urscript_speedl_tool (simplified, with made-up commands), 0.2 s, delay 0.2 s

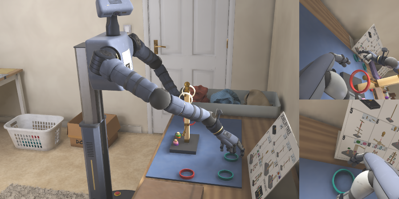R 381 842 1458, 12 97 21, 85 0 -52, 84, tips 15 -3 124, 24 96 125, 6 97 126, -10 40 66, -22 40 59. L 214 781 1794, -24 0 -97, -94 -26 23, 86, tips 15 4 124, 24 -97 126, 6 -98 125, -10 -40 66, -21 -39 59. Base. Camera 892, -1 35 94, 100 4 0

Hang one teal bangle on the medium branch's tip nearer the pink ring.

right: speedl(in_tool([0.000, 0.000, 0.011, -0.02, -0.02, -0.01]), a=5)
right: rq_move(32)
right: set_thumb([0.000, 0.000, 0.000])
right: set_index([0.000, 0.000, 0.000])
right: set_middle([0.000, 0.000, 0.000])
right: set_ring([0.000, 0.000, 0.000])
right: set_little([0.000, 0.000, 0.000])
left: speedl(in_tool([0.000, 0.000, 0.000, 0.00, 0.00, 0.00]), a=5)
left: rq_move(25)
left: set_thumb([0.000, 0.000, 0.000])
left: set_index([0.000, 0.000, 0.000])
left: set_middle([0.000, 0.000, 0.000])
left: set_ring([0.000, 0.000, 0.000])
left: set_little([0.000, 0.000, 0.000])
set_base([0.000, 0.000, 0.00])
